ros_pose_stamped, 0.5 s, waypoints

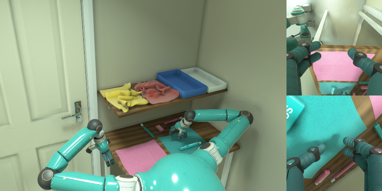R 469 -317 54, 45 1 -89, 64 69 33, 32, tips 0 -25 146, 12 24 147, -12 24 147. L 392 195 123, 1 -26 -97, 100 -4 2, 49, tips 0 34 145, 12 -32 147, -12 -32 147. Base. Camera -629 612 1069, 76 -46 -46, -50 -86 4
right_pose: {position: {x: 0.4692, y: -0.3169, z: 0.0539}, orientation: {x: 0.383, y: 0.894, z: 0.096, w: 0.211}}
right_gripper: {position: 0.0318}
right_thumb: {thumb_x: 0.0000, thumb_y: -0.0246, thumb_z: 0.1459}
right_index: {index_x: 0.0115, index_y: 0.0243, index_z: 0.1469}
right_middle: {middle_x: -0.0115, middle_y: 0.0243, middle_z: 0.1468}
left_pose: {position: {x: 0.3919, y: 0.1946, z: 0.1228}, orientation: {x: 0.717, y: 0.685, z: -0.086, w: 0.096}}
left_gripper: {position: 0.0495}
left_thumb: {thumb_x: 0.0000, thumb_y: 0.0341, thumb_z: 0.1452}
left_index: {index_x: 0.0115, index_y: -0.0325, index_z: 0.1466}
left_middle: {middle_x: -0.0115, middle_y: -0.0325, middle_z: 0.1466}
base: {forward: 0.0000, left: 0.0000, turn_left: 0.000}

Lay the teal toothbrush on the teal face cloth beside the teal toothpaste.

right_pose: {position: {x: 0.5668, y: -0.2462, z: 0.0441}, orientation: {x: 0.106, y: 0.975, z: 0.029, w: 0.191}}
right_gripper: {position: 0.0319}
right_index: {index_x: 0.0115, index_y: 0.0244, index_z: 0.1469}
right_middle: {middle_x: -0.0115, middle_y: 0.0244, middle_z: 0.1468}
left_pose: {position: {x: 0.3920, y: 0.1946, z: 0.1227}, orientation: {x: 0.717, y: 0.685, z: -0.087, w: 0.096}}
left_gripper: {position: 0.0496}
left_thumb: {thumb_x: 0.0000, thumb_y: 0.0338, thumb_z: 0.1451}
left_index: {index_x: 0.0115, index_y: -0.0327, index_z: 0.1464}
left_middle: {middle_x: -0.0115, middle_y: -0.0327, middle_z: 0.1464}
base: {forward: -0.0001, left: 0.0001, turn_left: 0.000}
